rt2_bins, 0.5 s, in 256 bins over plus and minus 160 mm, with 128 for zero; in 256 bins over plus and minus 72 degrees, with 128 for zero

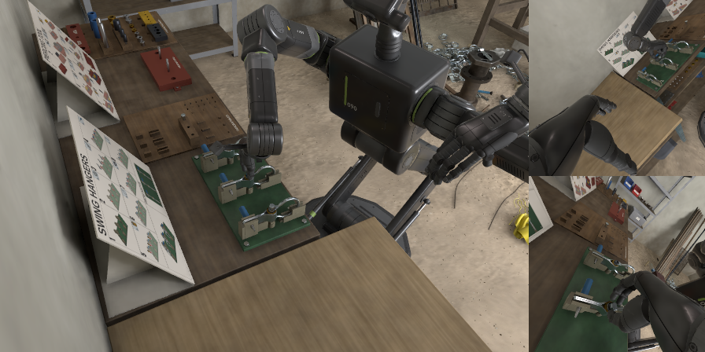R 488 -61 80, 0 0 -100, -50 -87 0, 16, tips 15 31 124, 24 63 125, 6 62 125, -10 41 58, -22 40 53. L 326 367 311, 0 0 -100, -87 49 0, 96, tips 15 12 123, 21 -106 124, 4 -106 125, -13 -107 122, -28 -104 102. Base. Camera 999 546 861, -48 -52 -71, -75 67 2

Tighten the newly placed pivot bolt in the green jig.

0 127 128 132 128 128 170 208 128 128 128 128 128 128 128 129 128 128 128 130 129 128 132 128 128 128 128 128 128 0 128 128 128 128 128 128 128 128 128 128 128 128 128 128 128 128 128 128
